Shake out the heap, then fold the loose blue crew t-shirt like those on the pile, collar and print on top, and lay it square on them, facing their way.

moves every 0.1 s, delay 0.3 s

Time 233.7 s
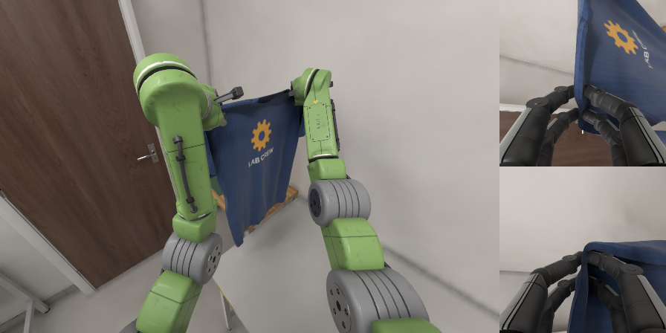C532 R548532439508524597524594475000t518498647i518510647m482505647r482494645e547566318 L477533371503534594531589466000t519506648i518491648m482491649r482506647e472587302 E500532

E443577
E448569
hold
hold
hold
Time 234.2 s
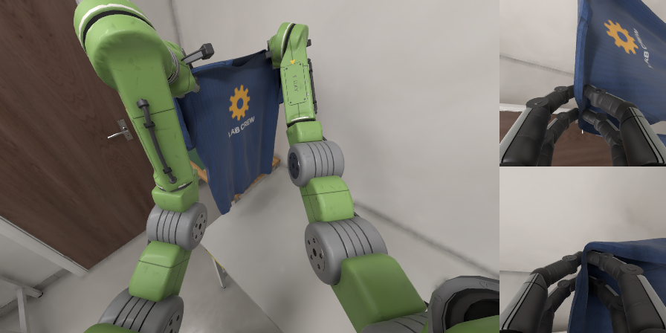C546 R511527446491524597528594479000t518498647i518510647m482505647r482494645e530560326 L452528367487535593537589472000t519506648i518491648m482491649r482506647e459582298 E490546

hold
hold
hold
hold
hold
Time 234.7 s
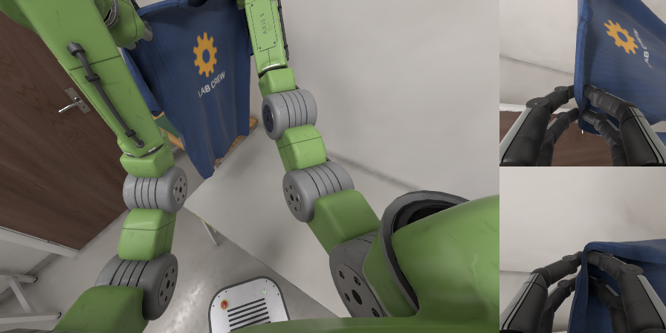C552 R493525447483524596529594481000t518498647i518510647m482505647r482494645e522558330 L441525364479535591539589475000t519506648i518491648m482491649r482506647e454580296 E485552

hold
hold
hold
hold
hold
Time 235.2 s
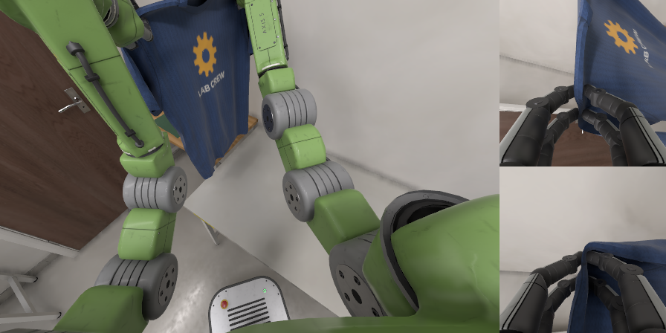C552 R493525447483524596529594481000t518498647i518510647m482505647r482494645e522558330 L441525364479535591539589475000t519506648i518491648m482491649r482506647e454580296 E485552

hold
hold
hold
hold
R503506497500500499500 L501504496500500499500
